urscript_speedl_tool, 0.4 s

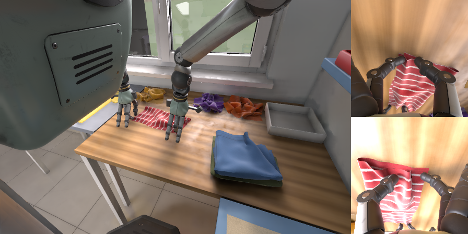R -9 462 580, -8 100 4, -28 1 -96, 40, tips 0 -30 145, 23 99 132, 0 28 147, -23 100 131. L -241 462 685, 10 99 -3, 29 0 96, 17, tips 0 18 145, 23 -102 129, 0 -16 146, -23 -103 129. Base. Camera 482, -3 58 82, 100 5 0

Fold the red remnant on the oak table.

speedl(in_tool([0.000, 0.000, -0.005, 0.00, 0.00, 0.00]), a=5) # right
rq_move(175) # right
set_thumb([0.000, 0.000, 0.000]) # right
set_index([0.000, 0.000, 0.000]) # right
set_middle([0.000, 0.000, 0.000]) # right
set_ring([0.000, 0.000, 0.000]) # right
speedl(in_tool([-0.001, 0.000, -0.006, 0.00, 0.00, 0.00]), a=5) # left
rq_move(217) # left
set_thumb([0.000, 0.003, -0.002]) # left
set_index([0.000, 0.000, 0.000]) # left
set_middle([0.000, -0.004, -0.001]) # left
set_ring([0.000, 0.000, 0.000]) # left
set_base([0.000, 0.000, 0.000])
